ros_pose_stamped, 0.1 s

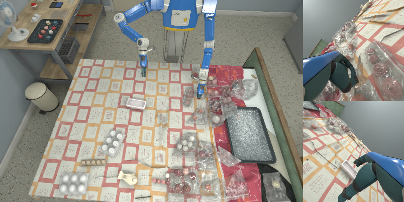R 572 -275 1003, 0 0 -100, 100 0 0, 96, tips 15 -12 123, 21 106 124, 4 106 125. L 661 200 796, 0 0 -100, -100 -2 0, 0, tips 18 -42 104, 19 -55 106, 6 -45 63. Base. Camera 1497 -142 2072, -51 -4 -86, -7 100 -1
right_pose: {position: {x: 0.5718, y: -0.2755, z: 1.0030}, orientation: {x: -0.707, y: -0.707, z: 0.000, w: 0.001}}
right_gripper: {position: 0.0960}
right_thumb: {thumb_x: 0.0150, thumb_y: -0.0120, thumb_z: 0.1231}
right_index: {index_x: 0.0212, index_y: 0.1056, index_z: 0.1243}
right_middle: {middle_x: 0.0040, middle_y: 0.1063, middle_z: 0.1253}
left_pose: {position: {x: 0.6605, y: 0.1999, z: 0.7959}, orientation: {x: -0.713, y: 0.702, z: 0.002, w: 0.000}}
left_gripper: {position: 0.0000}
left_thumb: {thumb_x: 0.0175, thumb_y: -0.0422, thumb_z: 0.1042}
left_index: {index_x: 0.0190, index_y: -0.0549, index_z: 0.1059}
left_middle: {middle_x: 0.0064, middle_y: -0.0447, middle_z: 0.0627}
base: {forward: 0.0000, left: 0.0000, turn_left: 0.000}

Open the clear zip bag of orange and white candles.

right_pose: {position: {x: 0.5717, y: -0.2757, z: 1.0029}, orientation: {x: -0.707, y: -0.707, z: 0.000, w: 0.001}}
left_pose: {position: {x: 0.6606, y: 0.1995, z: 0.7960}, orientation: {x: -0.712, y: 0.702, z: 0.002, w: 0.000}}
left_thumb: {thumb_x: 0.0208, thumb_y: -0.0581, thumb_z: 0.0942}
left_index: {index_x: 0.0226, index_y: -0.0399, index_z: 0.0969}
left_middle: {middle_x: 0.0064, middle_y: -0.0445, middle_z: 0.0633}
base: {forward: 0.0001, left: 0.0000, turn_left: 0.000}
